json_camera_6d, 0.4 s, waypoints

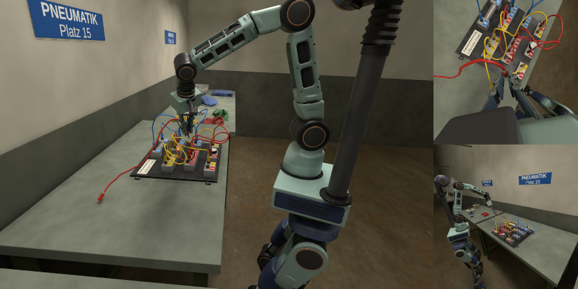R -118 -61 960, -7 65 76, 78 -44 44, 12. Base. Camera 1445, 4 -92 -38
{"arm": {"position": [-0.118, -0.061, 0.960], "rotation": [-0.618, -0.625, 0.477, 0.783, -0.437, 0.443], "gripper": 0.012}, "base": [0.000, 0.000, 0.000]}

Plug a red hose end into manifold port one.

{"arm": {"position": [-0.125, -0.068, 1.064], "rotation": [-0.318, -0.867, 0.385, 0.897, -0.144, 0.417], "gripper": 0.000}, "base": [0.000, 0.000, 0.000]}
